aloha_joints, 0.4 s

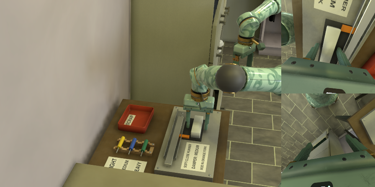R joints 121 13 -98 105 -102 98 -120, 412 4 149, 0 0 -100, 0 100 0, 110. L joints -26 111 20 126 116 -78 5, 390 366 40, -1 1 -100, 88 47 0, 58. Torso joints 257. Base. Camera -428 1695 981, 57 -68 -46, -76 -65 2
[-0.445, 1.941, 0.353, 2.191, 2.018, -1.360, 0.095, 0.53, 2.120, 0.222, -1.709, 1.835, -1.774, 1.718, -2.101, 1.00, 0.257, 0.000, 0.000, 0.000]

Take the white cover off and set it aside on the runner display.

[-0.443, 1.940, 0.352, 2.191, 2.019, -1.362, 0.085, 0.16, 2.120, 0.222, -1.709, 1.834, -1.774, 1.718, -2.102, 1.00, 0.257, 0.000, 0.000, -0.001]
